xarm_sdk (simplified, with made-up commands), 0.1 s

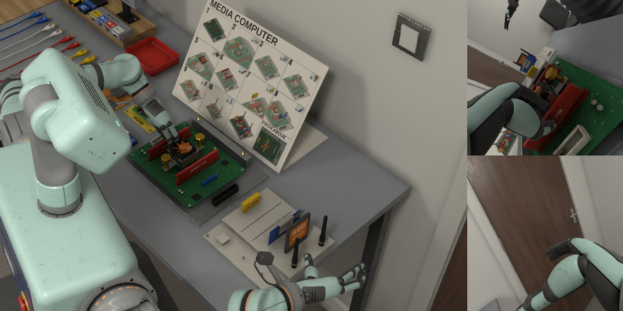R 440 -176 257, 72 60 -34, 67 -74 11, 81, tips 13 -10 103, 18 89 104, 3 90 105. L 387 457 46, 21 -12 -97, -23 96 -17, 8, tips 11 -31 103, 18 -52 105, 4 -52 105. Base. Camera -85 -733 1306, 34 61 -72, 88 -48 1
right.set_servo_cartesian([439.6, -176.4, 257.4, 161.6, -68.7, 59.4])
right.set_gripper_position(850)
right.move_thumb(12.6, -10.3, 103.3)
right.move_index(17.8, 89.0, 104.3)
right.move_middle(3.4, 89.6, 105.3)
left.set_servo_cartesian([386.6, 456.9, 46.1, -170.2, 10.0, -164.7])
left.set_gripper_position(83)
left.move_thumb(10.9, -31.5, 103.1)
left.move_index(17.6, -52.1, 105.1)
left.move_middle(3.8, -51.9, 105.5)
base.move(0.0, 0.0, 0.0)

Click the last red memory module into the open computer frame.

right.set_servo_cartesian([439.8, -176.6, 256.9, 161.7, -68.8, 59.4])
left.set_servo_cartesian([386.6, 456.1, 56.2, -170.3, 10.0, -164.7])
left.set_gripper_position(91)
left.move_thumb(11.1, -31.9, 103.1)
left.move_index(17.6, -51.8, 105.6)
left.move_middle(3.7, -53.0, 105.6)
